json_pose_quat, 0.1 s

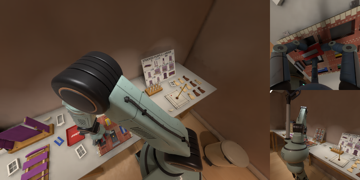R 283 302 42, 0 -1 -100, 63 -78 1, 41, tips 0 -31 132, 24 12 132, -24 13 132. Base. Camera 35 173 745, 55 -31 -78, -49 -87 0
{"arm": {"position": [0.283, 0.302, 0.042], "rotation": [0.005, 0.942, 0.335, 0.000], "gripper": 0.041, "thumb": [0.000, -0.031, 0.132], "index": [0.024, 0.012, 0.132], "middle": [-0.024, 0.013, 0.132]}, "base": [0.000, 0.000, 0.000]}

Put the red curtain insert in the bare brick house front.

{"arm": {"position": [0.271, 0.318, 0.029], "rotation": [0.004, 0.960, 0.278, -0.002], "gripper": 0.026, "thumb": [0.000, -0.028, 0.131], "index": [0.022, 0.010, 0.131], "middle": [-0.021, 0.010, 0.130]}}
